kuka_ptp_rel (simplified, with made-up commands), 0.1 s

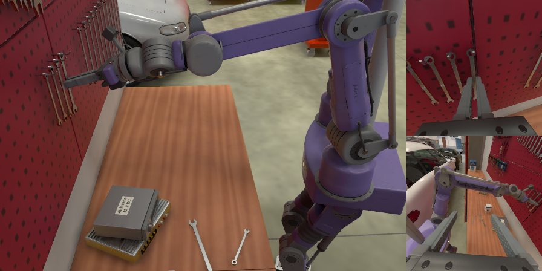R joints 9 -10 63 62 106 76, 292 -17 625, -17 88 -44, 98 20 1, 80. L joints 21 15 98 44 21 134, 692 381 451, 94 10 -33, 11 -99 0, 8. Torso joints 330. Camera 183 1024 833, 21 -78 -58, -97 -26 0

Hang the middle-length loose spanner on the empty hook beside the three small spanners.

L: PTP_REL {A1 0.00, A2 0.04, A3 0.06, A4 0.05, A5 -0.06, A6 -0.05}
L: GRIP(21.7)
